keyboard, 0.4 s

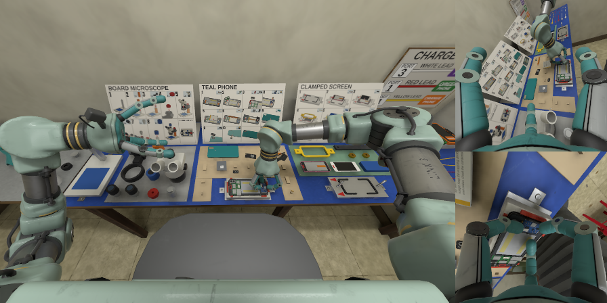R 146 563 300, 1 96 -27, 2 -27 -96, 28, tips 0 -22 133, 19 11 132, -19 11 132. L -168 268 301, 90 26 36, 38 -3 -92, 142, tips 0 82 147, 71 -41 147, -71 -41 147. Base. Head 0 49. Camera 599, 0 75 66, 100 0 0

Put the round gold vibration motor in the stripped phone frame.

R> s1 x1
